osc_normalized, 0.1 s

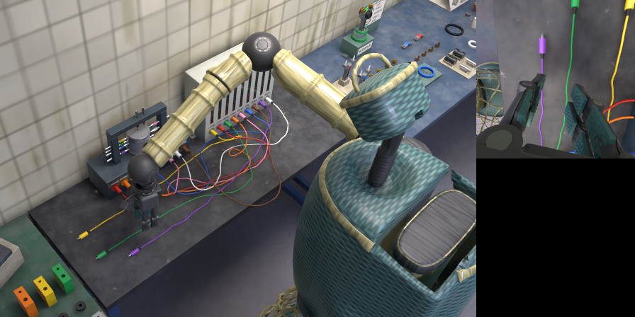R 571 315 912, 0 2 -100, 96 -26 0, 42. Base. Camera -266 881 2312, 44 -51 -74, -70 -71 7

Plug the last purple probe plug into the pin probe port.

[-0.037, 0.067, -0.048, 0.005, -0.002, 0.100, 0.26, 0.000, 0.000, 0.000]
